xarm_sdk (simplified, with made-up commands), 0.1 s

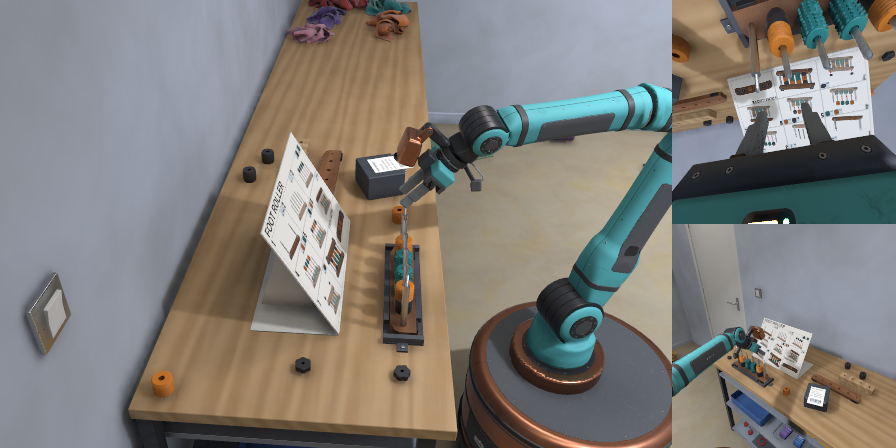R 479 248 1058, 63 21 -74, -31 95 0, 47. Base. Camera 178 1403 1824, 31 -75 -58, -93 -38 0
arm.set_servo_cartesian([479.1, 248.4, 1057.8, 179.8, 42.0, -161.8])
arm.set_gripper_position(361)
base.move(0.0, 0.0, 0.0)

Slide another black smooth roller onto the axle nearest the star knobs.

arm.set_servo_cartesian([510.0, 184.5, 1056.3, 179.8, 39.0, -161.8])
base.move(0.1, -0.1, 0.0)
